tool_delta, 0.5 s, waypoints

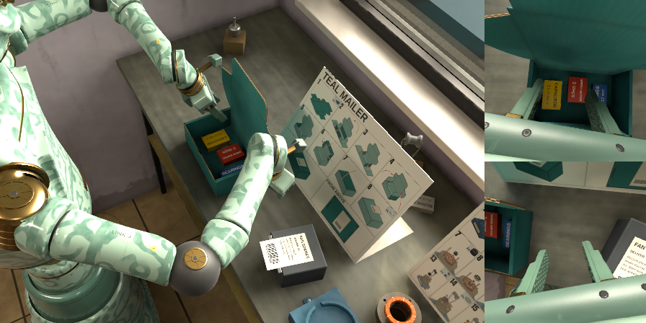R 74 963 653, 11 96 25, 74 9 -66, 49. L -63 948 901, 47 86 17, 32 1 -95, 59. Base. Camera 1116, 0 80 60, 100 0 0

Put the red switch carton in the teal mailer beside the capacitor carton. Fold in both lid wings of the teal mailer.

R530495483519508457500 L543402448470500545497 B500500500
